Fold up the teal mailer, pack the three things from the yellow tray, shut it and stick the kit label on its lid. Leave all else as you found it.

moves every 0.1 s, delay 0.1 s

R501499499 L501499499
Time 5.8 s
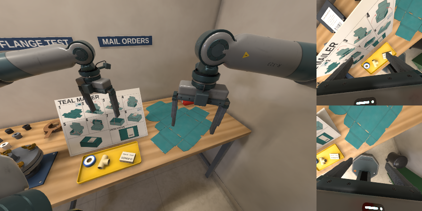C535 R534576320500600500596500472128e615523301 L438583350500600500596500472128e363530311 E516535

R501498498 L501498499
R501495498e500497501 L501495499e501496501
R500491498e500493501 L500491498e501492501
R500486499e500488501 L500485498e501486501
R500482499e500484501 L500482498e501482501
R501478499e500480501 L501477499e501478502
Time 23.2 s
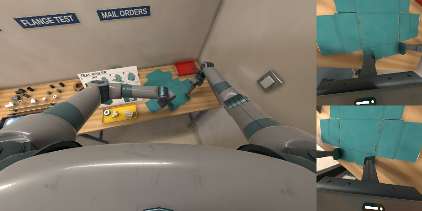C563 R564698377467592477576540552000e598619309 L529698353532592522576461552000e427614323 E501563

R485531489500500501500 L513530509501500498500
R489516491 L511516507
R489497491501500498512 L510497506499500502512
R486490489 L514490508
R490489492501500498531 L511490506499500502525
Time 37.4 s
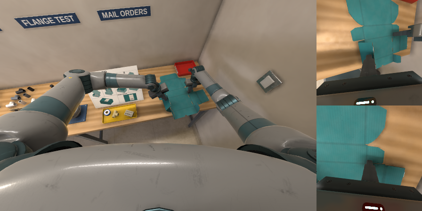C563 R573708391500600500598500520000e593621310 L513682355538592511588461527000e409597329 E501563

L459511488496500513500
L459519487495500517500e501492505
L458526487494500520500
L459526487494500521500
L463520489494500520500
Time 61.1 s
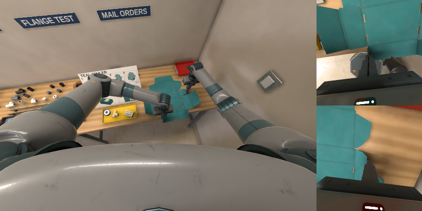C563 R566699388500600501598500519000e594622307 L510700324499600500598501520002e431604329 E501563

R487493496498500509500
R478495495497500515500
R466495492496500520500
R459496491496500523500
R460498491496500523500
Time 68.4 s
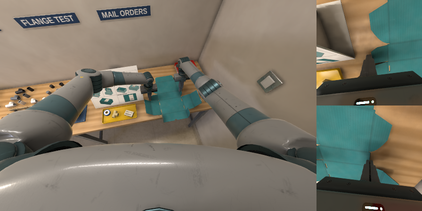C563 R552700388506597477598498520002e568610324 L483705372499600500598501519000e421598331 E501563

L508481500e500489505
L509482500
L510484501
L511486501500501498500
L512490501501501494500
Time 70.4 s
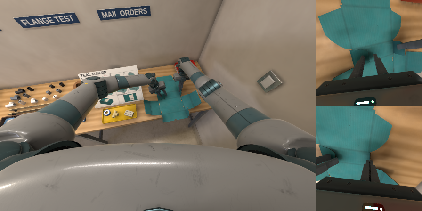C563 R551699388505597476598500520002e568610324 L515703378539592505590461518036e427605328 E501563

L478485501487501517500
L476491499486502517500
L476497498486502516500
L475499497487503516500
L472500497487503516500
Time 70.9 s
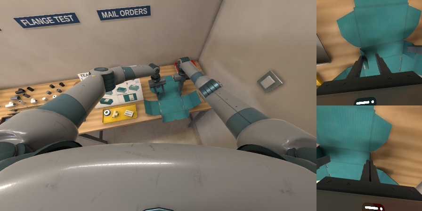C563 R551699388505597476598500520002e568610324 L504700378512598483597491520048e440598333 E501563

L471500497488504514492
L483499497493502508500
L496498497499501501500
L503498497
hold
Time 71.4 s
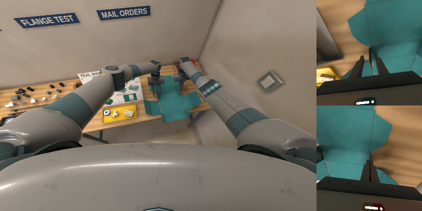C563 R551699388505597476598500520002e568610324 L499700378504597475598500518040e448597334 E501563

hold
hold
R500498498
L500499499
hold
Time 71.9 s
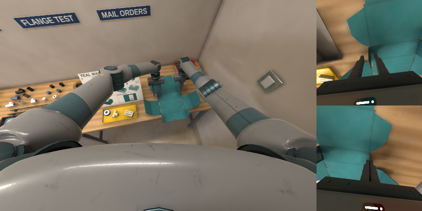C563 R551699388505597476598500520002e568610324 L499700378505597476598500519040e448597334 E501563

hold
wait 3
L500498497
hold
hold
hold
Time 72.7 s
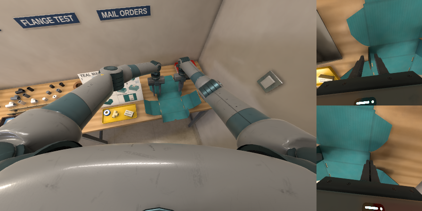C563 R551699388505597476598500520002e568610324 L499700378505597476598500518040e447597334 E501563

L499498498501498500500
L499498498501498500487
L500498498
L501499499500500500470
hold
L500499498500500500494
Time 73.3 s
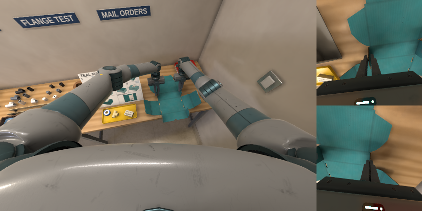C563 R552699388505597476598500520002e568610324 L500699378505597477598500520007e447597334 E501563

hold
L499498498502500500500
L499496497507500502500
L500494495514500503500e474490506
L500493493519500504500
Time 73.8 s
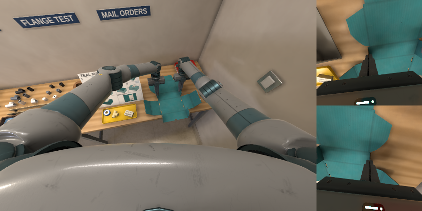C563 R551699388505597478598500521002e570611323 L500699377504598482598500521002e442596334 E501563

L501493491522501505500
L501493489522501505500
R502500497498503499500 L502493488523502505500
L503494487523503505500
R502500498 L503495487524503506500e497497501
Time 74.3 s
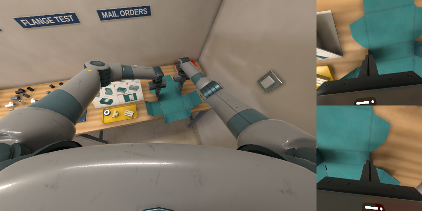C563 R551699388504597478597501522003e570611323 L500696375498600510597500523003e431591336 E501563

L503496487524503506500
L504496487524504506500
L504496487524504506500
L505497486524504506500
L505498486525503506500e519517493
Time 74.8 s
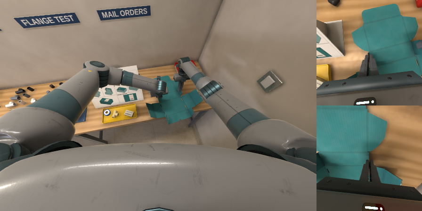C563 R551699388504597478597501522006e570611324 L501695370490590543597499523006e433594335 E501563

L505498486525503506500
L505498486525504506500
L506499486525504507500
L505500487526504507500
L506501488527504508500
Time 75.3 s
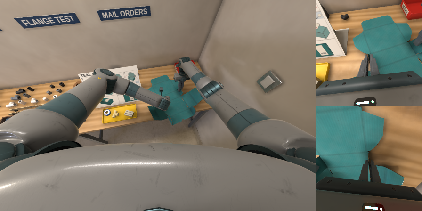C563 R551698389504597478597501523008e570611325 L501695367484571569597499524009e440604331 E501563

L507501488526504507500
R501503499503504499500 L507499490
R501501497508504501500e525517484 L507498493510505504500e509514490
R501500495512504502500 L505497497504505503500e500506495
R501499495513503503500 L505499497500505502500e495503498
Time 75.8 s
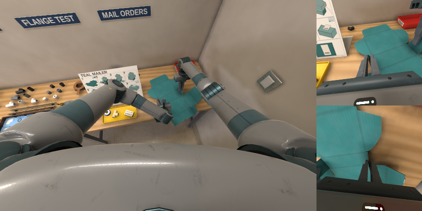C563 R552698388504598483597500522009e578615319 L502695364480554582597499524010e446613325 E501563

R500498494516503504500 L504499496497505500500
R499496494520503506500
R499494493523503507500 L503500494
R500493494525503507500
R500492494525503507500
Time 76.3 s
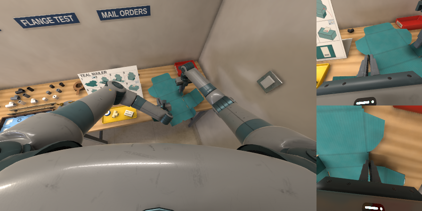C563 R552697384500600505597498523006e594627303 L502695364481553583597499523007e445613324 E501563

R500493495526503507500
R500493495526503507500
R500493495526503507500
R500493494526503507500
R500493494526503507500
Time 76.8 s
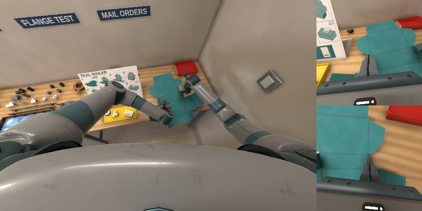C563 R553696379492592540598498522004e607635282 L502694364482553583597498523004e445613325 E501563

R500494494527503507500
R501494494527503507500
R501495494527503507500
R501496493527502507500
R501497493525502506500
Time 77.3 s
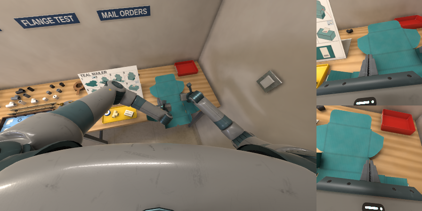C563 R554695376487575565598500521003e612640260 L502695364483553583598499520002e444612325 E501563

R500499493522501504500
R500499494517500503500
hold
hold
hold
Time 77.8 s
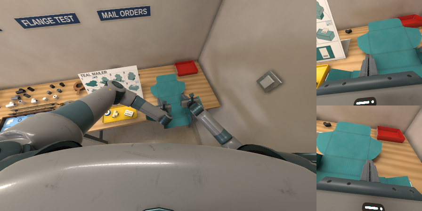C563 R554695374485558580598500519003e609644249 L503695364485553583598500518002e445612325 E501563

R499502498503499500500
hold
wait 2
R498501502 L497501504
R497501507 L496501509
R495500515503498500500 L494501516498497500500
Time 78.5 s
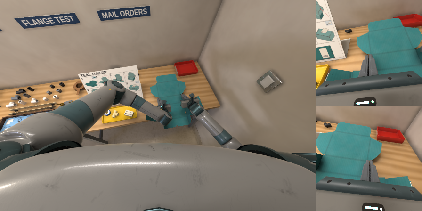C563 R554695376484558580598500519002e608644250 L503695365484554583598500518002e444612326 E501563

R494500522 L493501522
R493500526503497500500 L492501526
R493500526 L492501526499497499500e498492505
R494499522 L493501523499497499500
R495499516 L494501517
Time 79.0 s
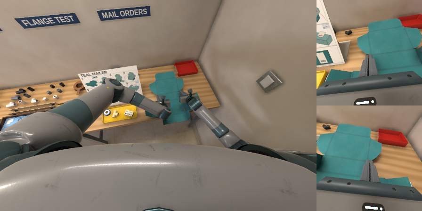C563 R552695387482557580598501521002e606644259 L500695375483555582598500521002e443610327 E501563

R497499508
L496501504499498499520
hold
L498501501
R499500499
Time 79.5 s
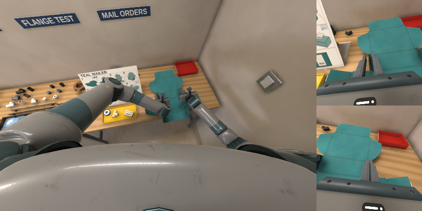C563 R551695388482556581598500521002e605644260 L500696376482555581598500522022e443609327 E501563

L500497498498500500500
L501489493487502499500
L501480487474504497500e472463522
L503475484463507496500e464450527
L505475482458508495500e467448525
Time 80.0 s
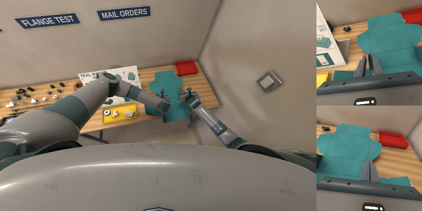C563 R551695388482556581598500521002e605644261 L500690372487578561599503516022e435599333 E501563

L509479480455509494500e476453520
L513482478456510494500e487464514
R500500499501499500500 L517486478462517496500
L519491477471525498491
L519498478481534499500
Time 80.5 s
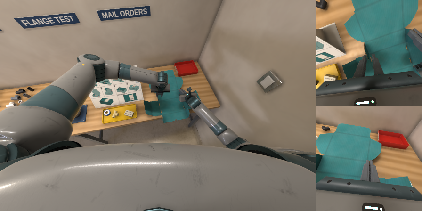C563 R551695388482556581598500522002e605644260 L506684364498599513600503494013e430585339 E501563

L519503479489541499495
L518508482494544499500
L518512483495546499494e518502501
L515517486496545499500e520504500
L513520488496546498500e521507499
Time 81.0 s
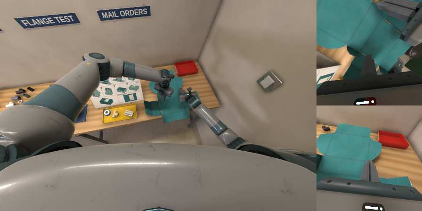C563 R551694388482556581598500522002e605644260 L514688356503600499575497434000e437585340 E501563

L509523491496545498500
L506527493496544499500
L503535495496535499500
L502541496498525499500
L500535498499513499500
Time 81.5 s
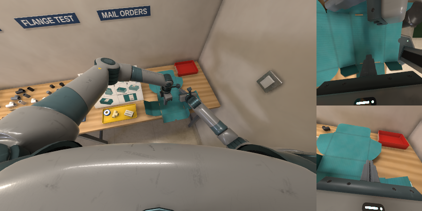C563 R551694388482556581598501522002e605643260 L517704354502600491523491403000e445592337 E501563

L499523498
L499514500
L499510499
L499508499
hold
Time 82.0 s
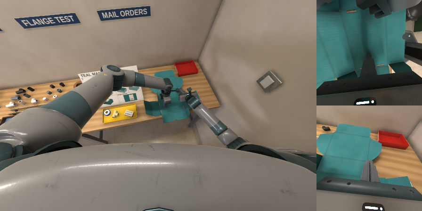C563 R551695389482556581598500522002e605644261 L517708355502600491521491403000e448597335 E501563

L499508499
hold
hold
R500498493
R501496488e508498492
R502495483
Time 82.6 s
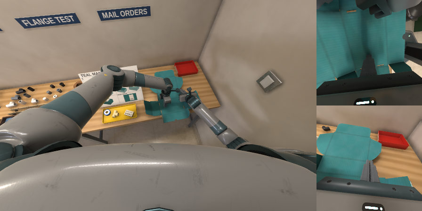C563 R552694387483555582598500521002e605644259 L517708354502600491520490403000e448597335 E501563

R500495481
R498497480
R496499480 L497509501
R495500480
R495500480
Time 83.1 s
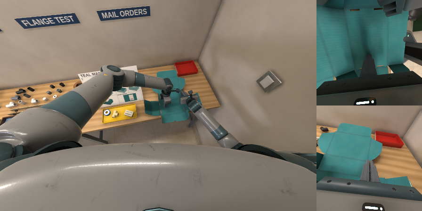C563 R554693383486553583598499517003e605646253 L517708353502599490520490403000e447597335 E501563

R494502479
R493503479
R493504480
R492505482 L498509505502499500500
L499509505
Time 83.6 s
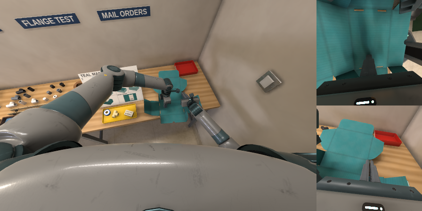C563 R556694378487552584599499516004e605646248 L517708353502599489520489403000e447597335 E501563

R490506488
hold
hold
R494504495497496500500 L499507502500499499500
R498501500500499500530 L498506500498498499500e503502499
R499500501 L498505499e503501500
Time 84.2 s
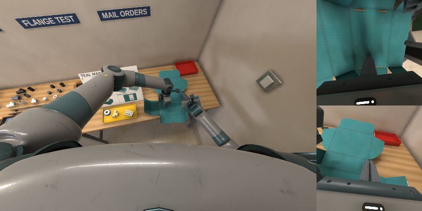C563 R556694378487552585599499516004e604647246 L517708353502599488520488403000e448597335 E501563

R500498503 Le503501500
hold
R500500500498499499500
R499502499491500499500
R499504499482501498500 L498503499
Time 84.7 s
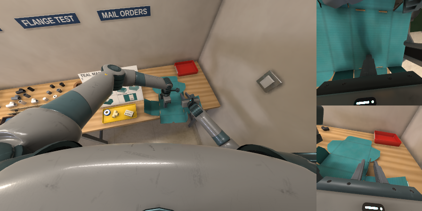C563 R556694378487554583599499517034e606645249 L517708353502599487521487403000e448596336 E501563

R499505499475502497500 L494490499
R499507497472502497503 L490476499500498501500
R499506495471502497500 L487470498500489502500
R498504494471502497500 L485474497500478503500
R498503494472502497500 L484484495499468504500
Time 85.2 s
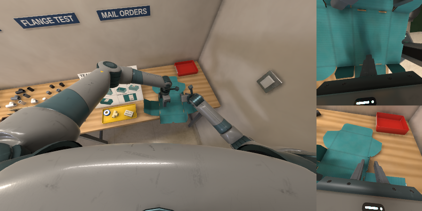C563 R556697376492583555599501514037e609639268 L513700352502599487532488406000e441591337 E501563

R498504494472502497500 L483489496499463505500
R499503495472502497500 L483493496499462505500e484497501
R499503495472502497500e478482553 L483494497499462505510e485497500
R499502494472502497500e474481553 L484495499499462505500e486498500
R499501494472502497503 L485496502499462505515
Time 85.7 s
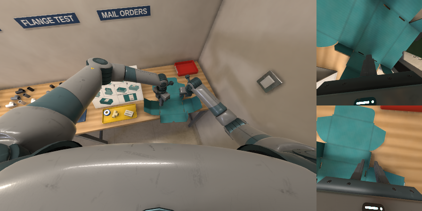C563 R556699374497598520599501510037e601633290 L507697351502599487575490435010e433589337 E501563

R499500494472502497500 L488498506499461505500
R498499494472502497500 L490500511500461505515
R498498494473502497500 L494501514500462505500
R499497494474502497500 L497502515499465505500e507504499
R499497495482501497500 L498502514492475504500
